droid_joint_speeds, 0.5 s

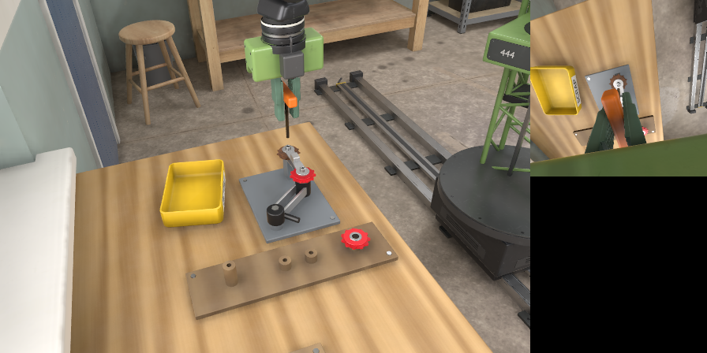R joints 6 42 91 0 48 107, 917 -84 126, 0 0 -100, -92 38 0, 14. Torso joints 520. Camera 1354 425 517, -48 -64 -60, -77 64 -7

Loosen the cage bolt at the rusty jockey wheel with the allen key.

[0.00, 0.02, 0.02, 0.00, -0.04, 0.03, 1.00, 0.000]
